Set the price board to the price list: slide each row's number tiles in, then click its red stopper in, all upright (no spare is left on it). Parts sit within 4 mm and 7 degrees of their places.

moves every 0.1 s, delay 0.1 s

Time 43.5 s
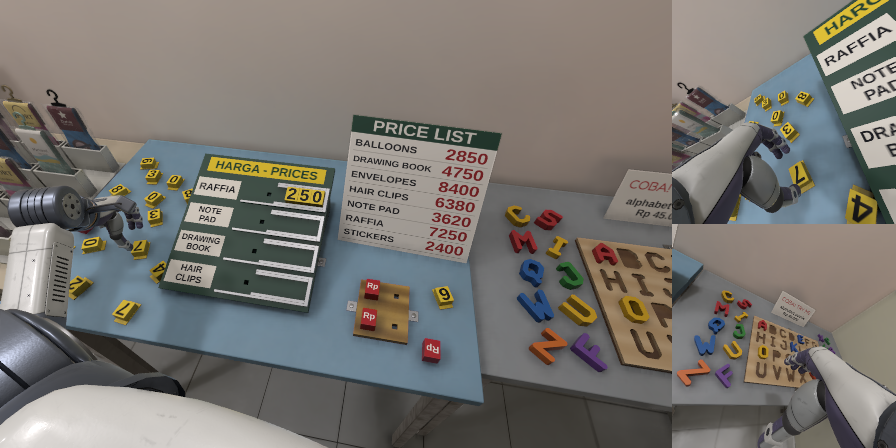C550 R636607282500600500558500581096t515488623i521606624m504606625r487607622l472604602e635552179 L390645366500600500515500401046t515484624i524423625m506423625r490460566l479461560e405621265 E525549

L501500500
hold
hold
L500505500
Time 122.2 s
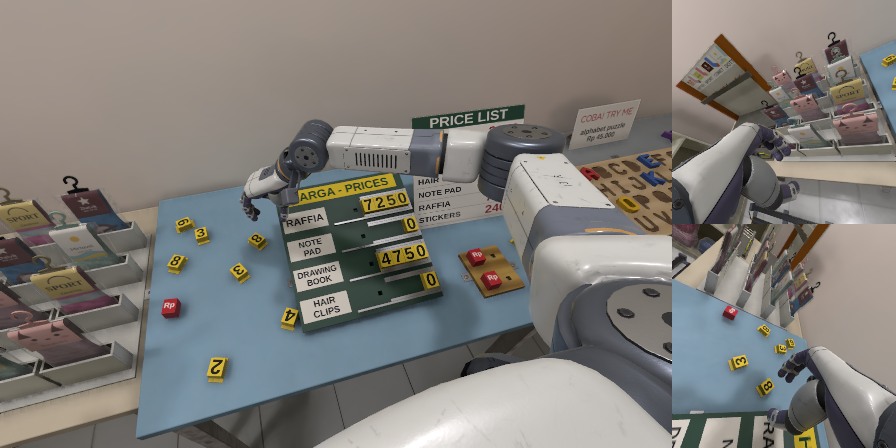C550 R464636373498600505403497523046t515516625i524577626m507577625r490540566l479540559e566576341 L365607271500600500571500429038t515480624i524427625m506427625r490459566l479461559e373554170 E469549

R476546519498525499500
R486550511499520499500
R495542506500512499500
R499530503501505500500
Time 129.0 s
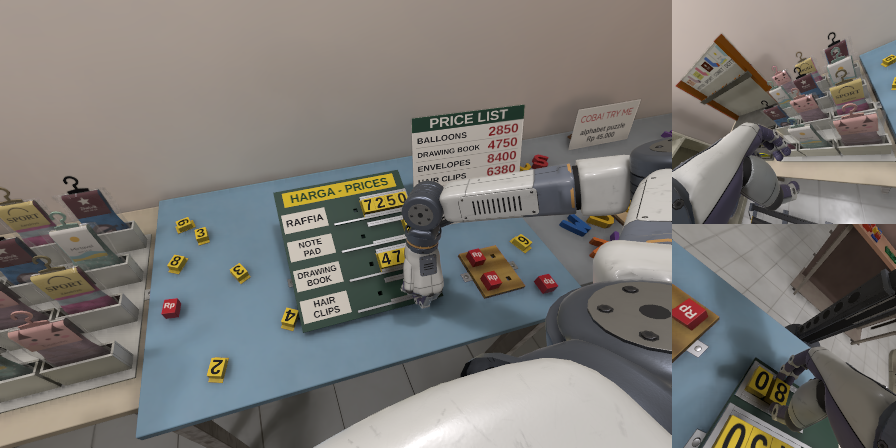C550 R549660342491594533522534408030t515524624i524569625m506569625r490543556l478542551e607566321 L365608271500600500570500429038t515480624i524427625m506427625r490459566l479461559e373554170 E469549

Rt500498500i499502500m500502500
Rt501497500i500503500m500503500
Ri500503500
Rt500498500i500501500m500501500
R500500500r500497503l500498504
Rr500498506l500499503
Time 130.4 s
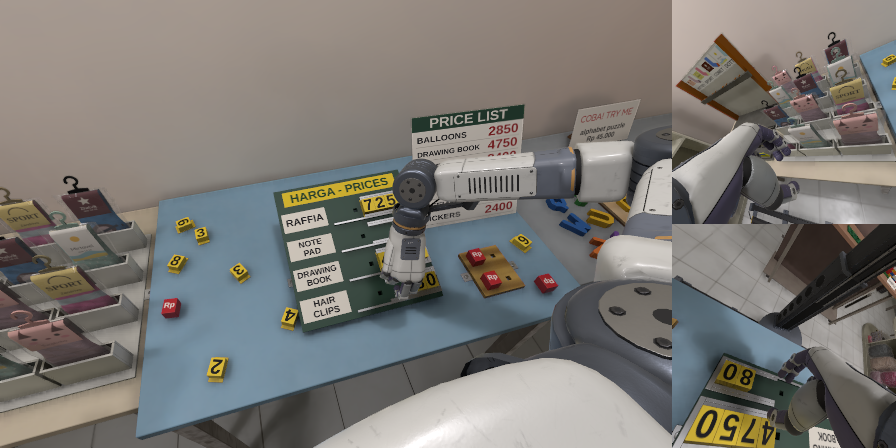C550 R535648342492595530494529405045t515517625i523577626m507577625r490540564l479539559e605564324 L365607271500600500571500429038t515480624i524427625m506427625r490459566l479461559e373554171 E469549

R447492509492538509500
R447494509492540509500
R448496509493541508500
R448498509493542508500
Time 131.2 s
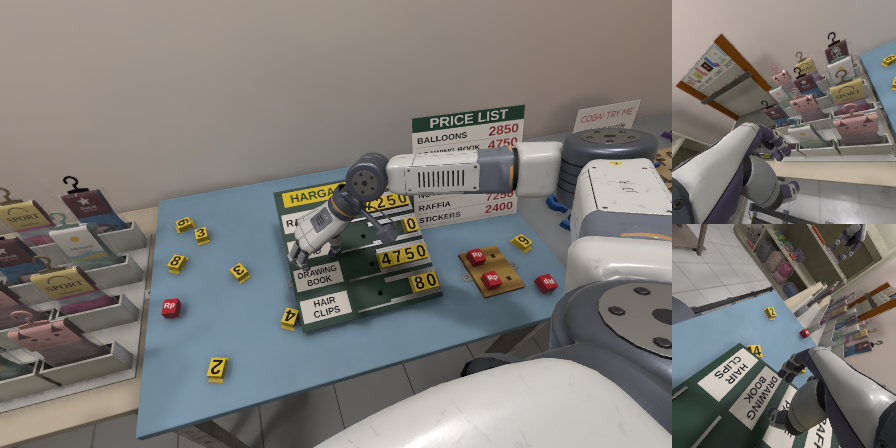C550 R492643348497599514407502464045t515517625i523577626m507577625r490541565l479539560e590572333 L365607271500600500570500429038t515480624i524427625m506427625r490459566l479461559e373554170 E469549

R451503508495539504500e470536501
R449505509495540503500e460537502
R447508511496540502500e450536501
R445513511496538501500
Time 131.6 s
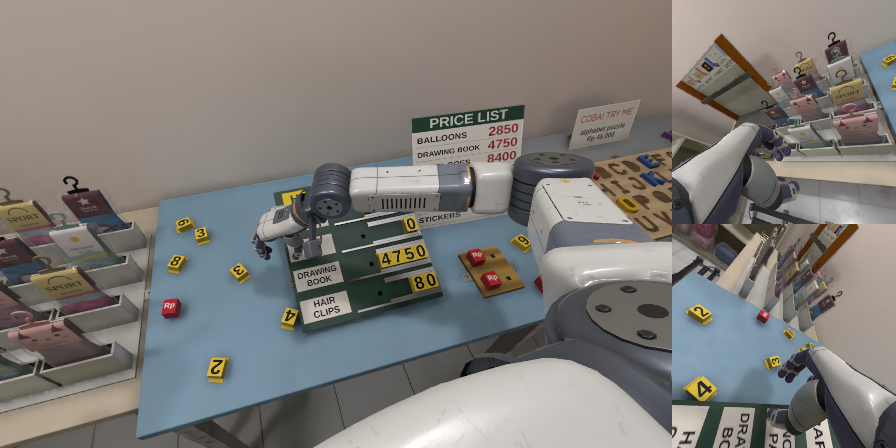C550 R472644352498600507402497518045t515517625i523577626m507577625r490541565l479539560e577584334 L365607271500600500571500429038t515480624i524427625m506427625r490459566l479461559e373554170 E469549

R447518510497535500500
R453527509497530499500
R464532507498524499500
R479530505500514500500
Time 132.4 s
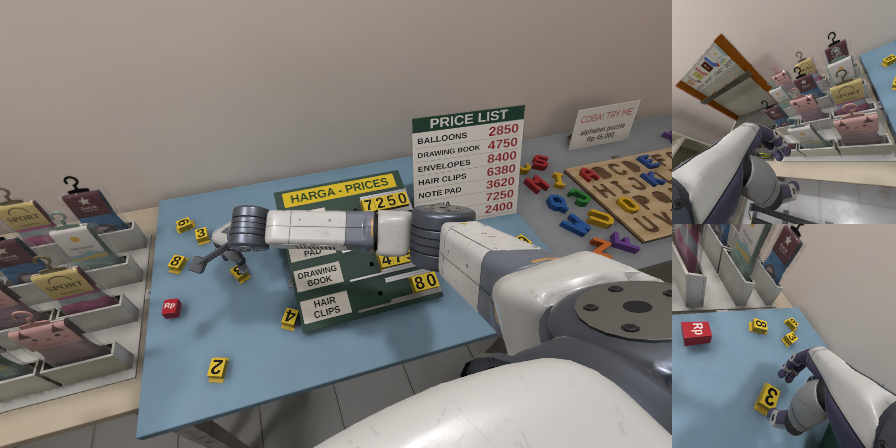C550 R445660357500600500430500572045t515517625i523577626m507577625r490541565l479539560e545603329 L365608271500600500570500429038t515480624i524427625m506427625r490459566l479461559e373554170 E469549

R500501500
hold
R500504500
R500508500
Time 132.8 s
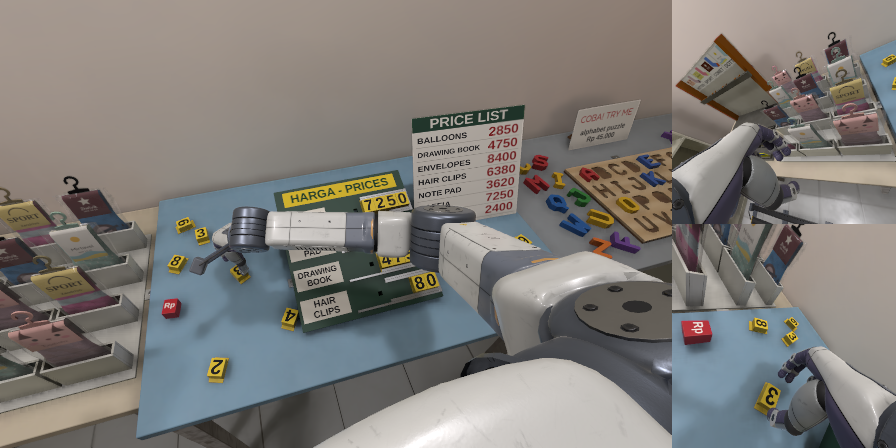C550 R445660357500600500430500572045t515517625i523577626m507577625r490541565l479539560e545603329 L366608271500600500570500429038t515480624i524427625m506427625r490459566l479461559e373554170 E469549

R500513500
R499515500t500503500i501497500m500497500
R500514500t500506499i500497499m500497499
R500511500t500502500i500498500m500499500
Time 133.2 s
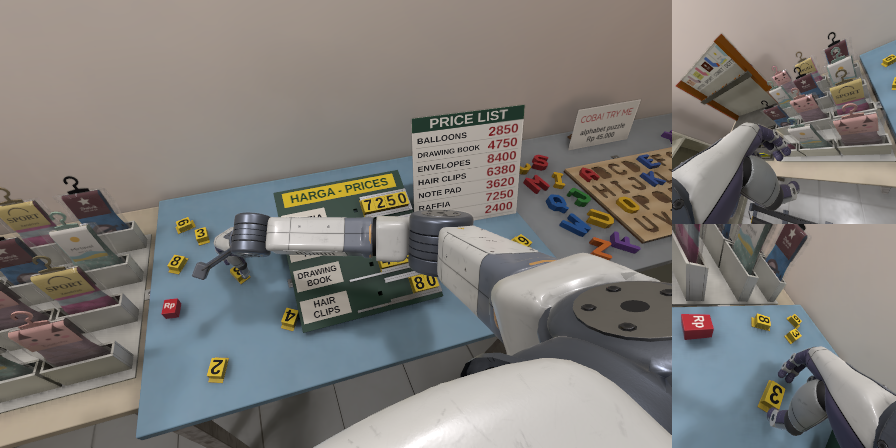C550 R445665357500600500430500572044t515517625i523576626m506576625r490541565l479539560e544604328 L365608271500600500570500429038t515480624i524427625m506427625r490459566l479461559e373554170 E469549

R500506500t500504500i500495500m500495500
Rt500503500
R500500500t500504500i500495500m500495500
Ri500498500m500499500
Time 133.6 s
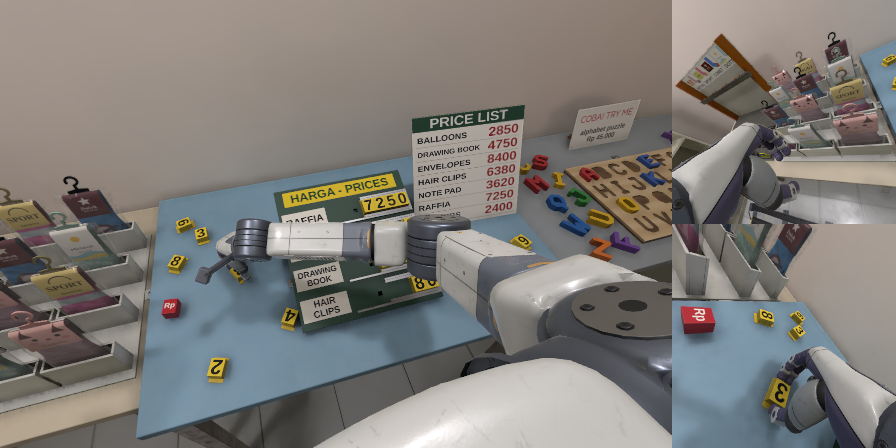C550 R445668357500600500430500572033t515522624i524570625m506570625r490541565l479539560e544606327 L365608271500600500570500429038t515480624i524427625m506427625r490459566l479461559e373554170 E469549

Rt501516496i499492498m500493497r500500499l500500498
Rt503529491i498486496m499487495r500500497l501500497
R500493500t503531489i498485495m499486494e501495505
R502484499t503529490m499486495r500500497l501501497
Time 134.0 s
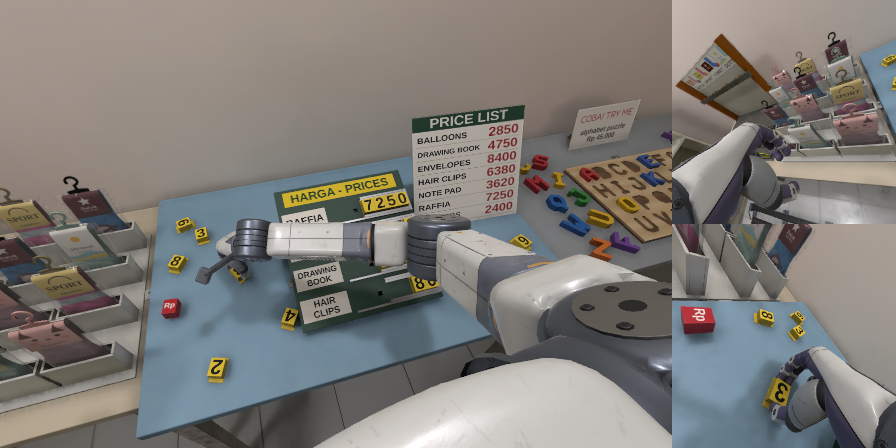C550 R445668357500600500430500572030t515525624i523569625m506569625r490541564l479539558e544606327 L365608271500600500570500429038t515480624i524427625m506427625r490459566l479461559e373554170 E469549

R508472498501493500500t502526491i499485496m500487496r499500497
R516463495502483500500t502524492i499486496m500488496l500500498
R527462492504472500500t502522493i499488497m500489496r500500497l500500498
R537468488504464500500t501519495i499489498m499490497l500500498
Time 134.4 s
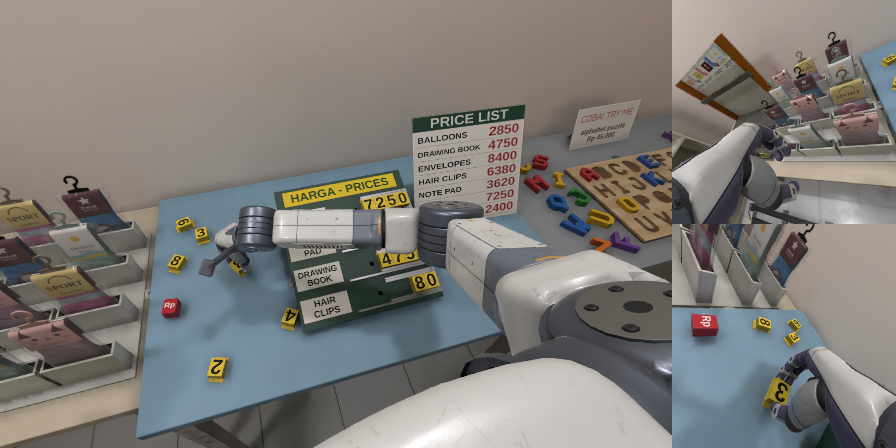C550 R449658356500600502423499564029t515525624i524569625m507569625r490540561l479540555e550600331 L366608271500600500570500429038t515480624i524427625m506427625r490459566l479461559e374554170 E469549

R544477486505459499500t501517496i499490498m499491498r500501497l500501498
R546483486506456498500t501515496i499491498m499492498l500501498
R544491486506456498500t501514497i499492498m500493498e538460507
R542495487505456497500t501512497i499494498m500495498r500501499l500501499
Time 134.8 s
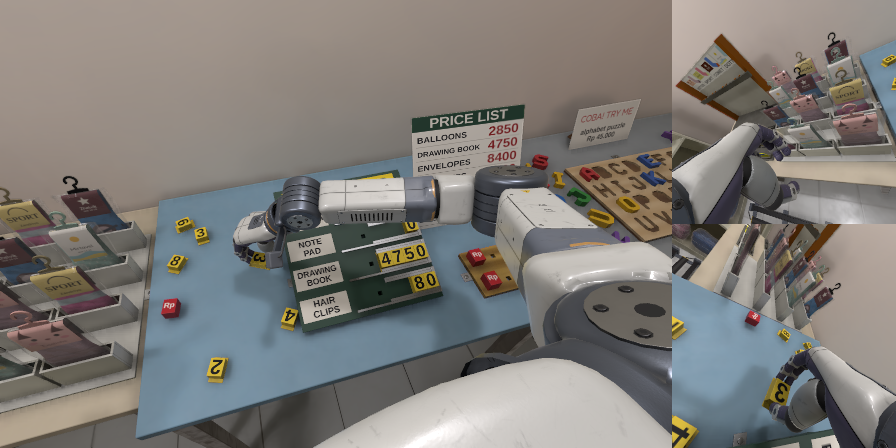C550 R467647350498599510400498507030t515524624i524569625m506569625r490541557l478541552e574583336 L365607271500600500570500429038t515480624i524427625m506427625r490459566l479461559e373554170 E469549

R541498487506456496500l500501499
R542500486507454494500t501511498r500501499
R544501486507453493500t501515497i499493499m500493498r499501499
R545502486507452492500t502520495i499490498m499491497
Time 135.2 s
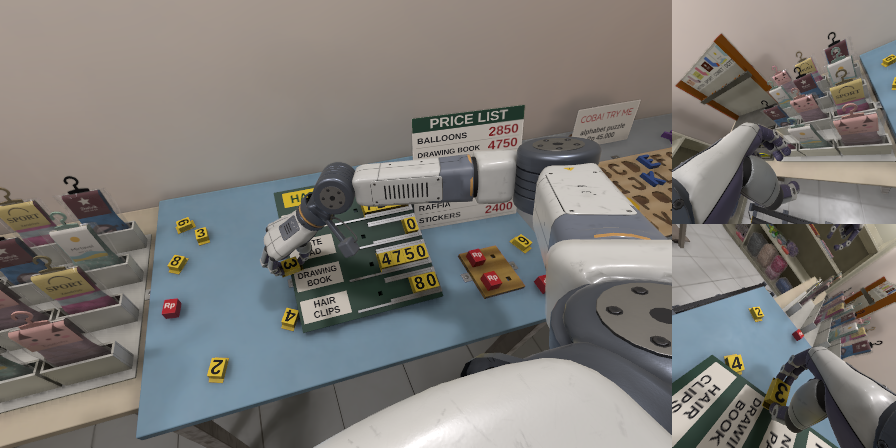C550 R481646346496598517411505455030t515524624i524569625m506569625r490542556l478542551e581577336 L365608271500600500570500429038t515480624i524427625m506427625r490459566l479461559e373554170 E469549

R545504486507453492500t502521494
R546505486508454490500t501519495r500501500e509490499
R547507487508456489500t501517496i499491498e509490499
R548509488508458489500t501516496m500492498e510490498
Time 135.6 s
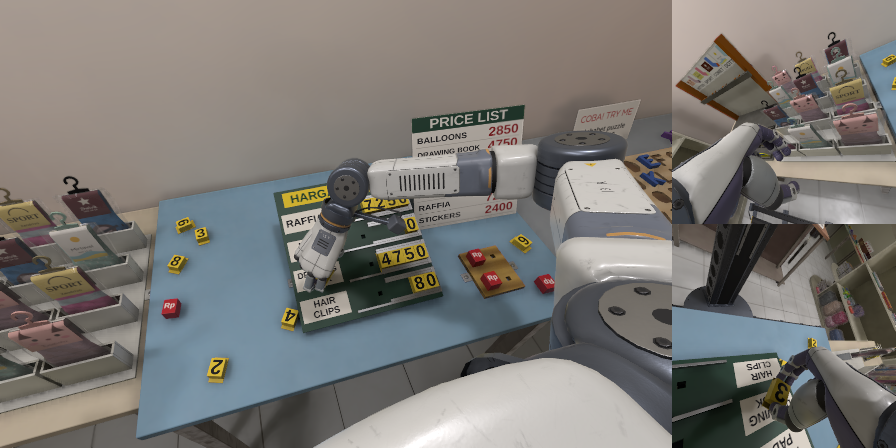C550 R500647340493597525458520411029t515525624i524569625m506569625r490543556l478542551e586573334 L365608271500600500570500429038t515480624i524427625m506427625r490459566l479461559e373554170 E469549

R549512490507463490500t501515496i499492498m500493498
R548515493507468490500t501514497
R539517497505477492500t501513497i499493498
R525517501503487495500m500494498
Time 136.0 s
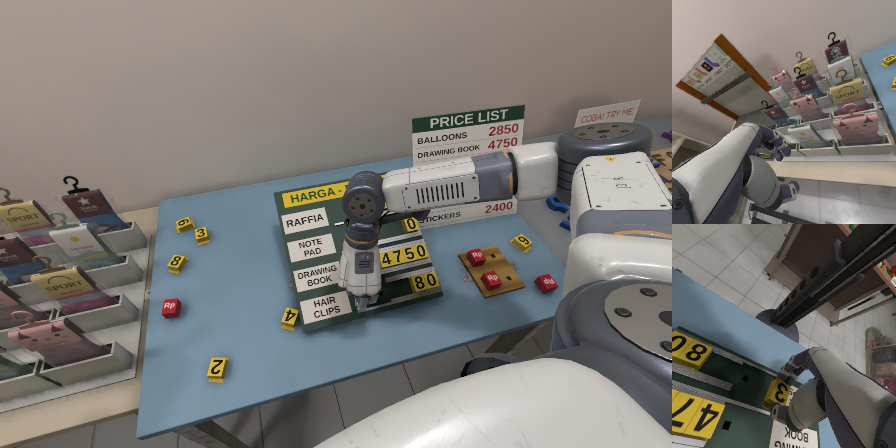C550 R519652336491594532511532406030t515524624i523569625m506569625r490543556l478542551e591570332 L365608271500600500570500429038t515480624i524427625m506427625r490459566l479461559e373554170 E469549

R513513503501495498500t501513497
R505507502
hold
Rt501514497m500493498
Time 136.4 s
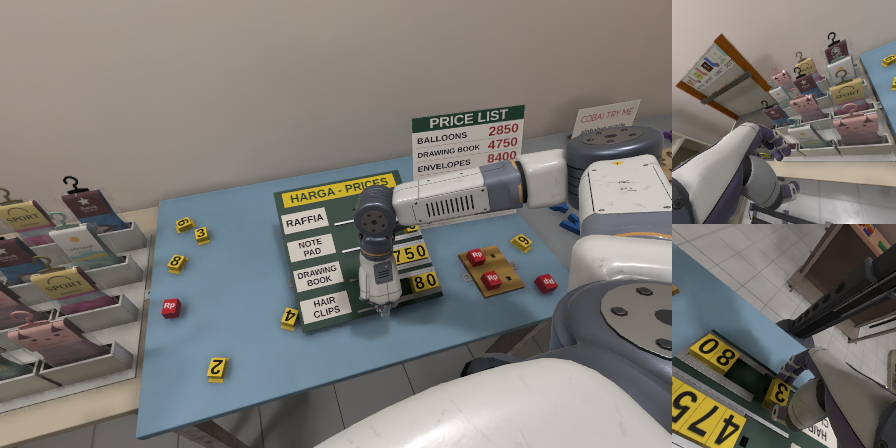C550 R526657336491594533524534409030t515524624i523569625m506569625r490543556l478542551e593571331 L365608271500600500570500429038t515480624i524427625m506427625r490459566l479461559e373554170 E469549

hold
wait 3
R499499500
hold
hold
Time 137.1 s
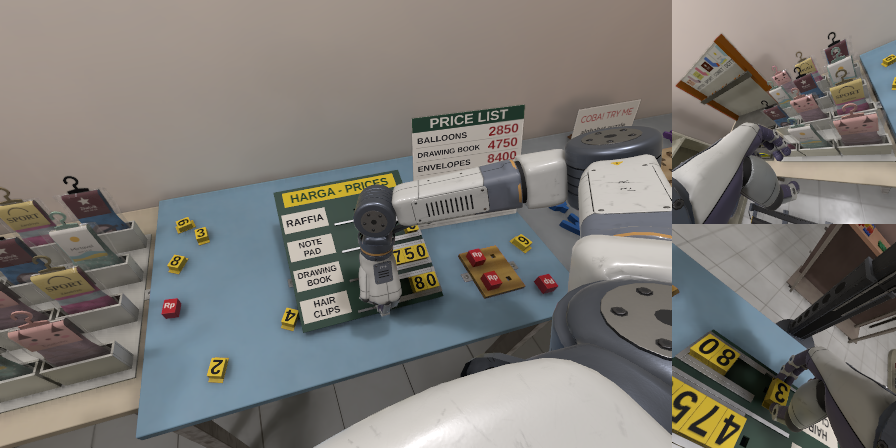C550 R526657336491594533524534409030t515524624i523569625m507569625r490543556l478542551e593571331 L365608271500600500570500429038t515480624i524427625m506427625r490459566l479461559e373554170 E469549

hold
R501504501
R503508501500501500500
R504510502
R504509502
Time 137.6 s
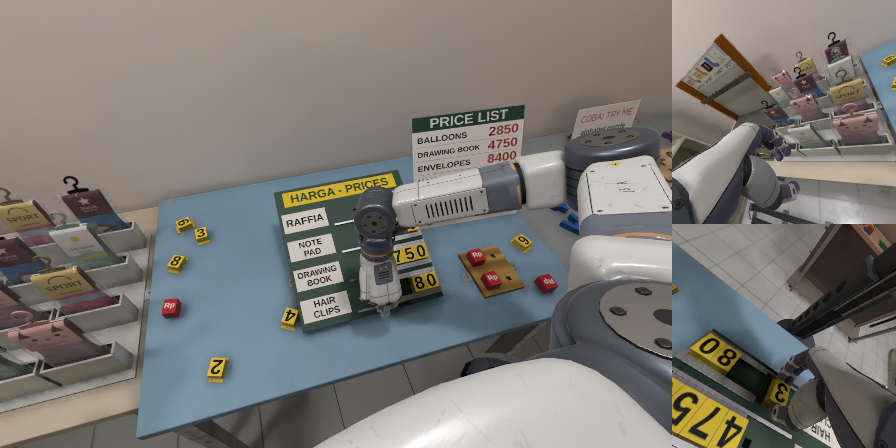C550 R527659337492594533523534409030t515524624i523569625m507569625r490543556l478542551e593571331 L365608271500600500570500429038t515480624i524427625m506427625r490459566l479461559e373554170 E469549

R504506501
R505503499
R507501500
R509500502
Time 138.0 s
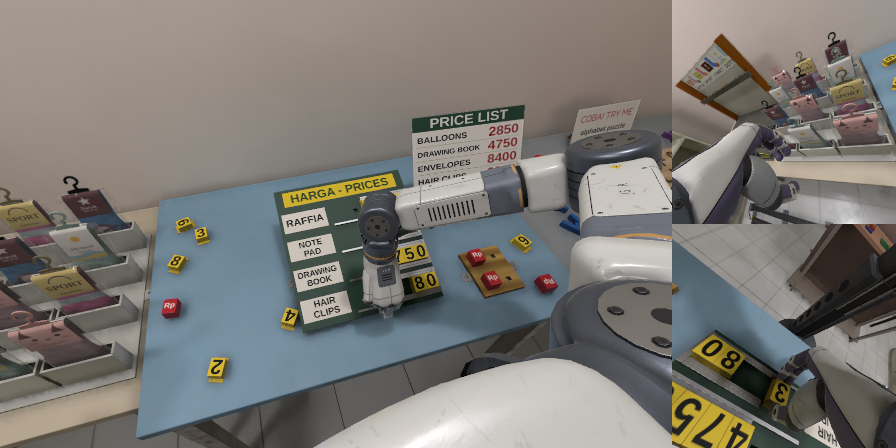C550 R528661337492594533523534409030t515524624i523569625m507569625r490543556l478542551e594572330 L365608271500600500570500429038t515480624i524427625m506427625r490459566l479461559e373554170 E469549

R513500504
R516499505
R521499506
R525500507
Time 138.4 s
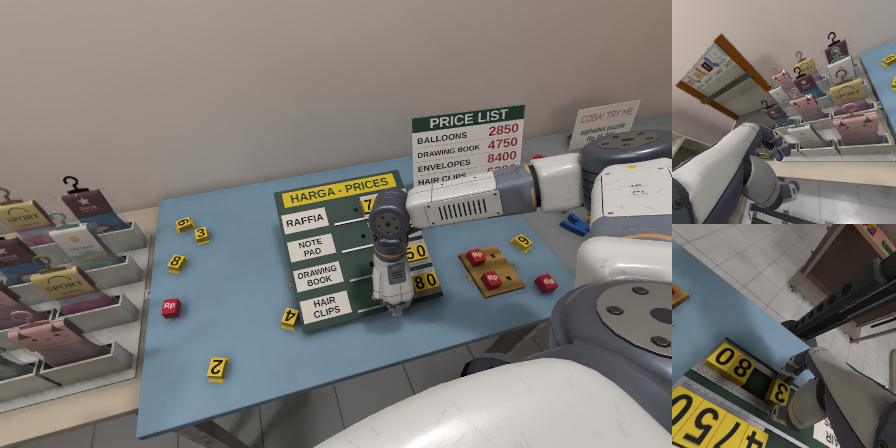C550 R534660338492594533523534409030t515524624i523569625m507569625r490543556l478542551e597570328 L365608271500600500570500429038t515480624i524427625m506427625r490459566l479461559e373554170 E469549

R523500507
R519500505t501511497i500495499m500495498
R510500503t500504500i500498500m500498500
R504500501t500499500i500501500m500501500
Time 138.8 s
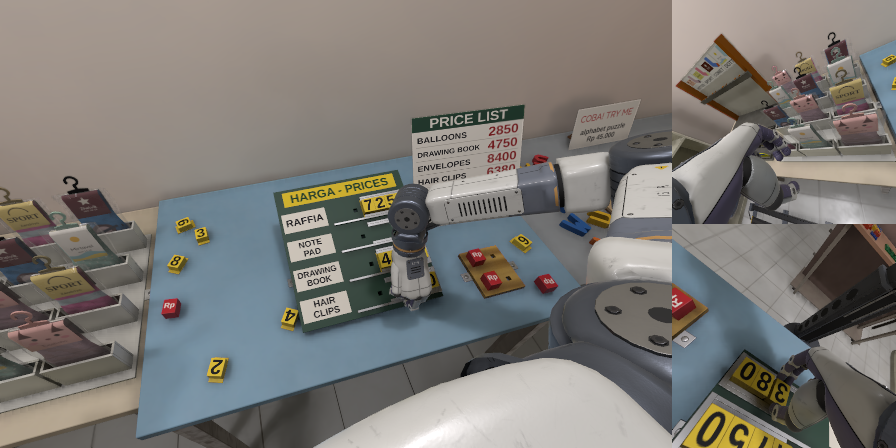C550 R543660341492594533523534409030t515524624i524569625m507569625r490543556l478542551e603567324 L365608271500600500570500429038t515480624i524427625m506427625r490459566l479461559e373554170 E469549

Rt500497500i500503500m500503500
Rt500497500i500503500m500503500
hold
R500499499t500499500r500499502l500499501
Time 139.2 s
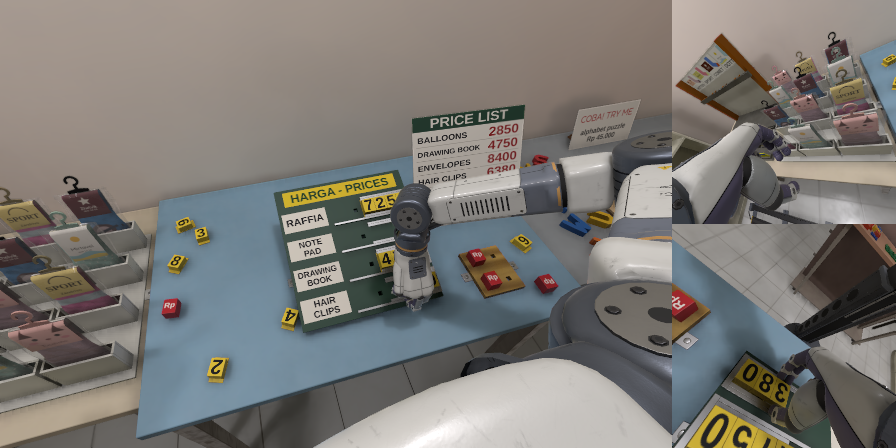C550 R543660341492594533523534409037t515520625i524572625m507572625r490543556l478542551e604567324 L365608271500600500570500429038t515480624i524427625m506427625r490459566l479461559e373554170 E469549

R501490496m500501500r500498506l501498505
R502480493i500501500r500499504l500499504
R502474491r500497504l500499503
R502476491r500498504l501498503
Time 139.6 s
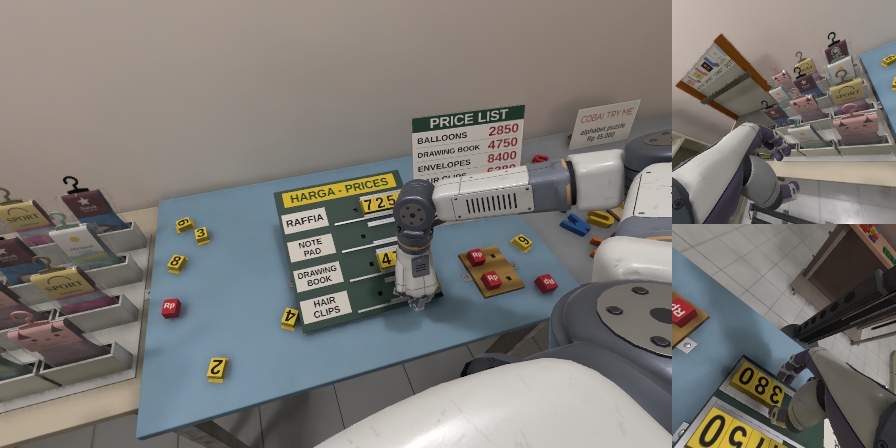C550 R544654338492594533523534409038t515520624i524573625m507573625r490541561l478540555e607564322 L365608271500600500570500429038t515480624i524427625m506427625r490459566l479461559e373554170 E469549

R501485495
R501494498l501499502
Rr500501502l500500501
Rl500501501
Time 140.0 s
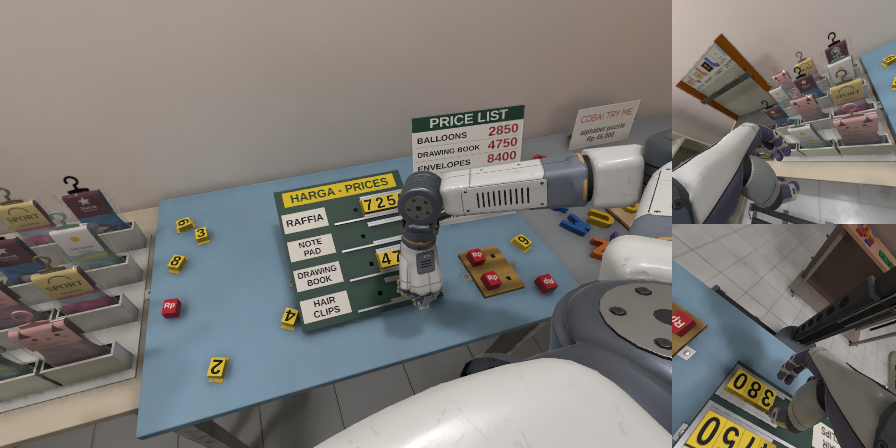C550 R544650337492594533523534409038t515520624i524573625m507573625r490540565l479538558e608563321 L365608271500600500570500429038t515480624i524427625m506427625r490459566l479461559e373554170 E469549

hold
Rl501501501
Re501504498
Rl500500501e503507496
Re503510495
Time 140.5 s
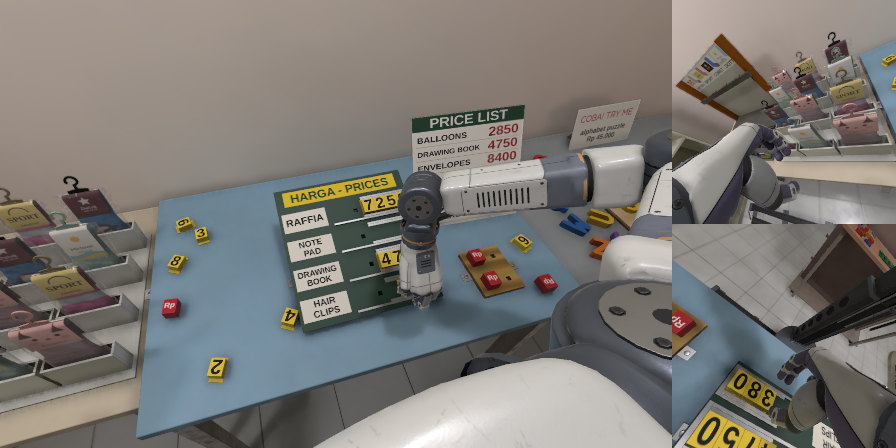C550 R544650337492594533523534409038t515520624i524573625m507573625r490540566l479539559e609564320 L365608271500600500570500429038t515480624i524427625m506427625r490459566l479461559e373554170 E469549

Re504511494
Re503512494
Re502510495
Re502512494
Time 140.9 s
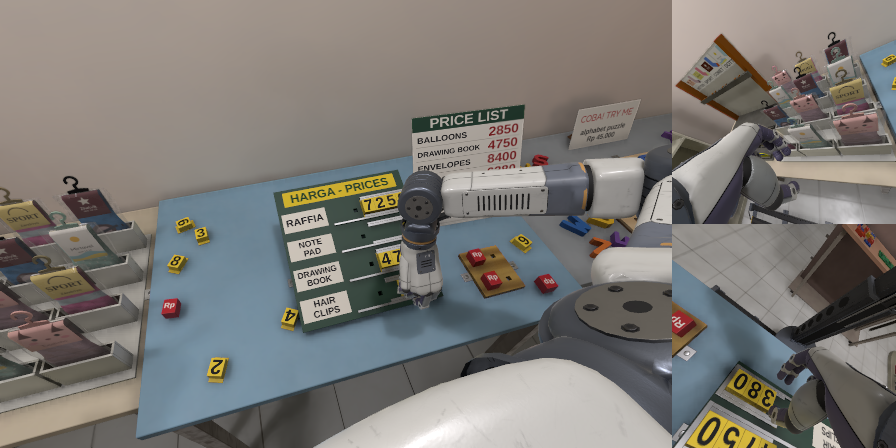C550 R544650337492594533523534409038t515520624i524573625m507573625r490540566l478539560e610568318 L365608271500600500570500429038t515480624i524427625m506427625r490459566l479461559e373554170 E469549

Re503513493
Re502514493
Re501514493
Re501515492
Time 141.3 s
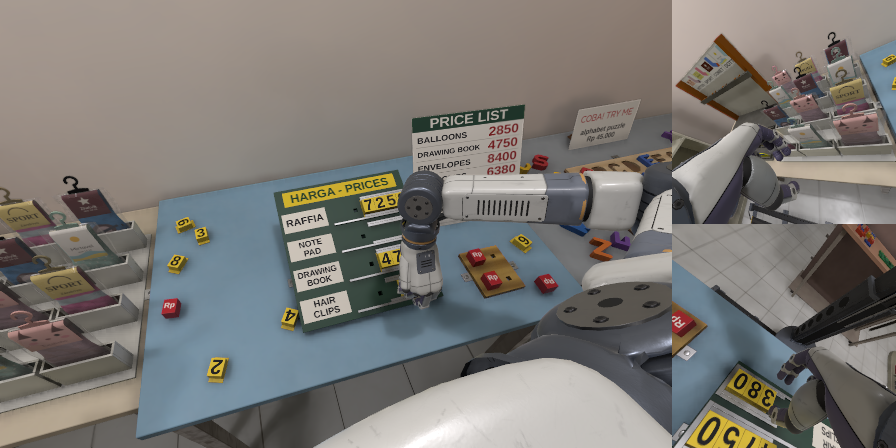C550 R544650337492594533523534409038t515520624i524573625m507573625r490540566l478539560e610573316 L365608271500600500570500429038t515480624i524427625m506427625r490459566l479461559e373554170 E469549

Re501516492
Re501517491
hold
hold
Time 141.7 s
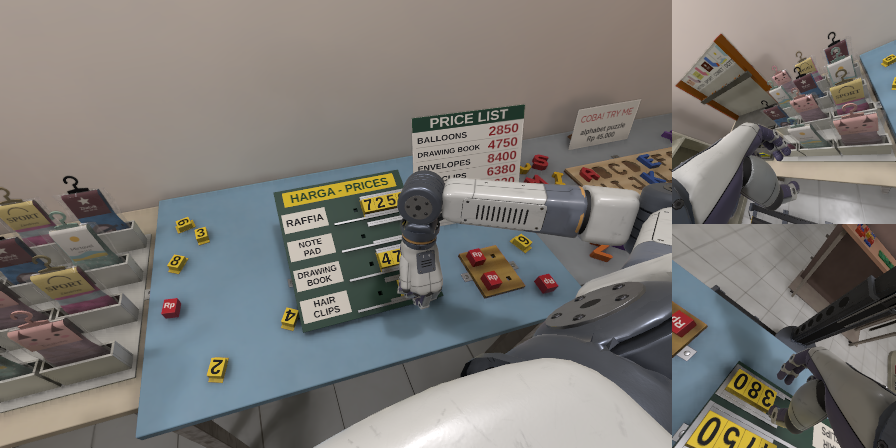C550 R544650337492594533523534409038t515520624i524573625m507573625r490540566l478539560e611579312 L365608271500600500570500429038t515480624i524427625m506427625r490459566l479461559e373554170 E469549

hold
hold
Re500506497
Re499513493
R499500500e498520490
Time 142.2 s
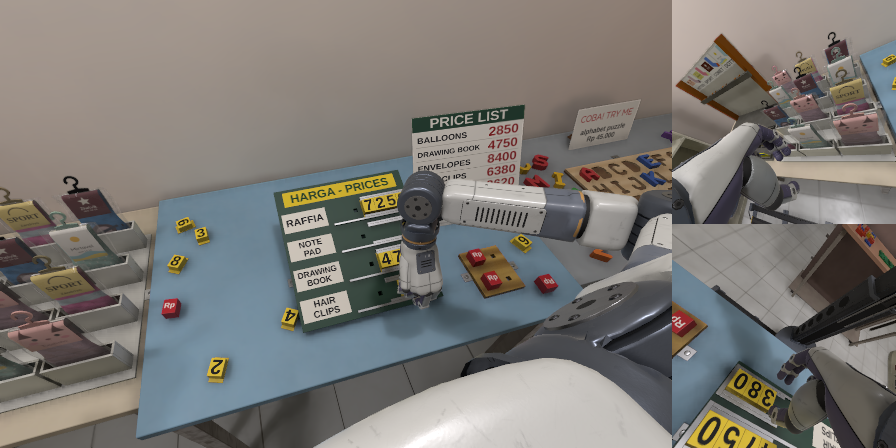C550 R544650337492594533523534409038t515520624i524573625m507573625r490540566l478539560e611581312 L365608271500600500570500429038t515480624i524427625m506427625r490459566l479461559e373554170 E469549

Re498521489
Re497522488
Re495525486
R501499500t500496500i500504500m500504500e496522487
